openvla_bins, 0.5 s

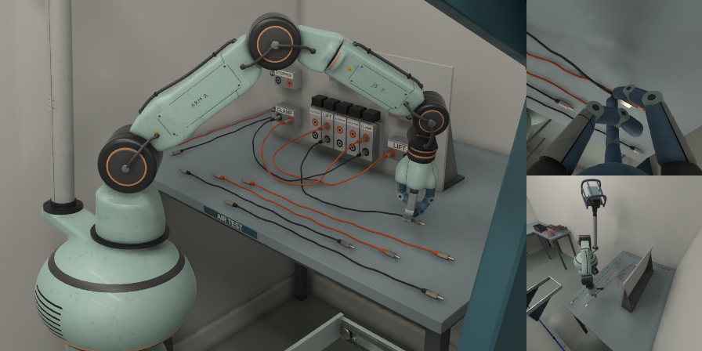R 324 88 1464, -5 85 52, 70 40 -59, 15, tips 0 28 101, 9 1 142, -9 1 142. Base. Camera 778, -4 -90 -43

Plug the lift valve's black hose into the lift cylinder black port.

121 106 128 124 102 113 0 128 128 128 128 128 128 128 128 128 128 128 128
